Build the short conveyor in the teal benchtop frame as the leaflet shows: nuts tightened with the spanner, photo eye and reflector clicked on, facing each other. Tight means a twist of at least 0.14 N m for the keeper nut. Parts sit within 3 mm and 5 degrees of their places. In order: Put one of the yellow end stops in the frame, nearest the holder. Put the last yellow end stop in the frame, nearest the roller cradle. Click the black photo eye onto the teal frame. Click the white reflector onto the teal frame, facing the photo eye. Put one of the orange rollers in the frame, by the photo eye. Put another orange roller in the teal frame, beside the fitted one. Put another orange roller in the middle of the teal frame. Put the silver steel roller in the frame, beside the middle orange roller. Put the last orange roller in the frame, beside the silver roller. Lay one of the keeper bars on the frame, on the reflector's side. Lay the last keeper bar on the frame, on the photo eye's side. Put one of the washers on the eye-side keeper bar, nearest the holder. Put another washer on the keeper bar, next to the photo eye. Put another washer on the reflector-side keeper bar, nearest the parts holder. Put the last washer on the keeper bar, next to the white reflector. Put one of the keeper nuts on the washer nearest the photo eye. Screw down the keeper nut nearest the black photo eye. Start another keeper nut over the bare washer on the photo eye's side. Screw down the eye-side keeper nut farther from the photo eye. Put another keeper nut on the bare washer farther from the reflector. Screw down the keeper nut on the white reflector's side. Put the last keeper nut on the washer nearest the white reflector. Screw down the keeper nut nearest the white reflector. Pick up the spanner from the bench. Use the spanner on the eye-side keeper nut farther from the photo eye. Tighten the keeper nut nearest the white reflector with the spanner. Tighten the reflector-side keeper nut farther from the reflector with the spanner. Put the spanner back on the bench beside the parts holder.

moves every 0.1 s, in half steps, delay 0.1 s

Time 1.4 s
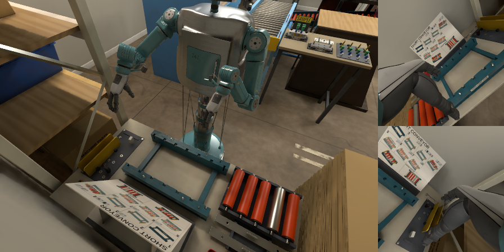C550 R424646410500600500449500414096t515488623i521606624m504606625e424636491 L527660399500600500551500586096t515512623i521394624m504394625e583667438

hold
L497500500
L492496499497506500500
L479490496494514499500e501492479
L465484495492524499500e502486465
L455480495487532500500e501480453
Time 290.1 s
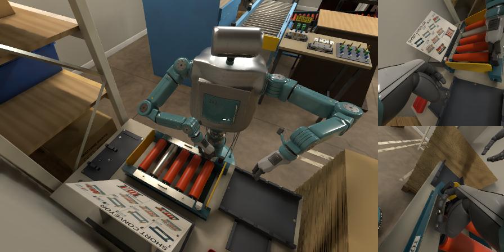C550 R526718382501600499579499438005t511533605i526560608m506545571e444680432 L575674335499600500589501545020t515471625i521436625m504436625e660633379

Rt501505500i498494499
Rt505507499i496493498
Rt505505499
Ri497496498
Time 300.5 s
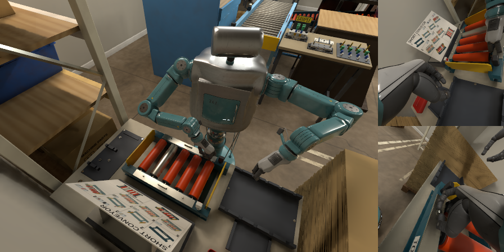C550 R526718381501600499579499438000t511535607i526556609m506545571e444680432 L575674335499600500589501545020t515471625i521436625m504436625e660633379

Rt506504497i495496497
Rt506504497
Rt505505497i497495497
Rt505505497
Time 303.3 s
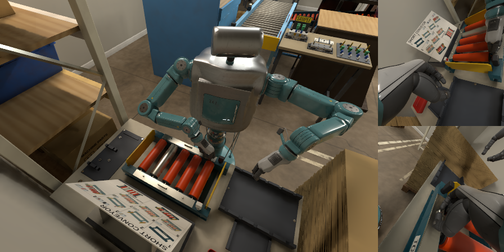C550 R526718382501600499579499439005t519533606i518560608m506545571e444680432 L575674335499600500589501545020t515471625i521436625m504436625e660633379

Rt492500500i508499500
Rt490502500i510497500
Rt492502500i506496500
Rt497504500i502495499
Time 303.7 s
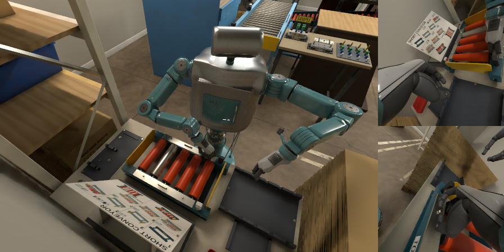C550 R526718382501600499579499438004t510533606i527560608m506545571e444680432 L575674335499600500589501545020t515471625i521436625m504436625e660633379

Rt502506499i497494498
Rt505507499i496493498
Rt504504499
Rt504504499i497496499
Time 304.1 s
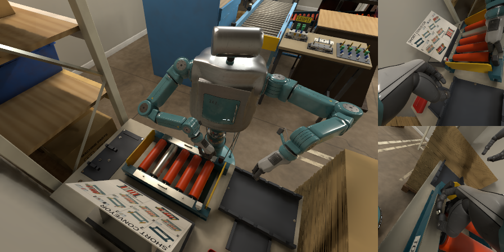C550 R526718382501600499579499438000t510536606i526555608m506545571e444680432 L575674335499600500589501545020t515471625i521436625m504436625e660633379

Rt505503498
Rt506503498i496497498
Rt506503498
Rt507504498i496497497
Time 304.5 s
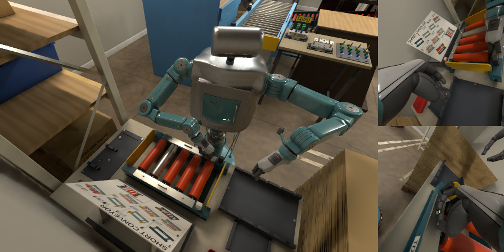C550 R526718382501600499579499438000t512535606i524556609m506545571e444680432 L575674335499600500589501545020t515471625i521436625m504436625e660633379

Ri496496497
Rt507504497
hold
Rt504499499i499501499
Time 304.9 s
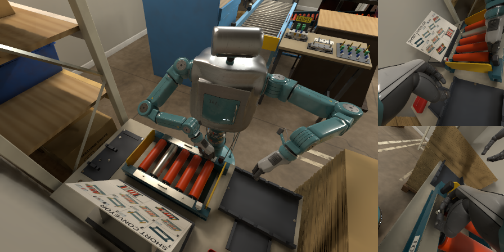C550 R525718381501600499579499438002t515534607i519558608m506545571e444680432 L575674335499600500589501545020t515471625i521436625m504436625e660633379

Rt504498499i499504500
Rt503497499i499504500
R501500502t499498500i502503500
Rt494500500i507500500
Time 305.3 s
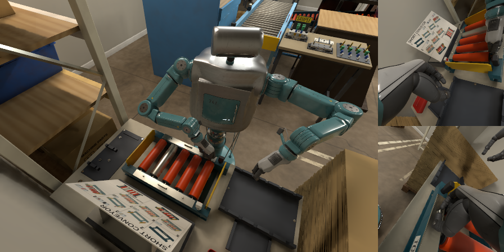C550 R526718382501600499579499438006t519532605i518561608m506545571e444680432 L575674335499600500589501545020t515471625i521436625m504436625e660633379

Rt490502500i509498500
Rt490502500i508496500
Rt495503500i504495499
Rt500505500i499494499
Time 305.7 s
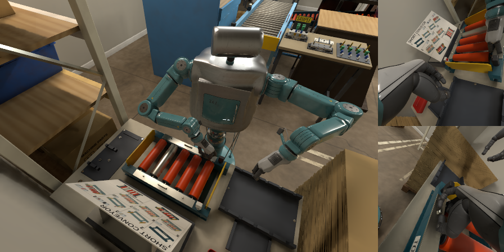C550 R526718382501600499579499438004t509533606i528559608m506545571e444680432 L575674335499600500589501545020t515471625i521436625m504436625e660633379

Rt504507499i496493498
Rt505505499
Ri497496499
Rt505503498i497496498
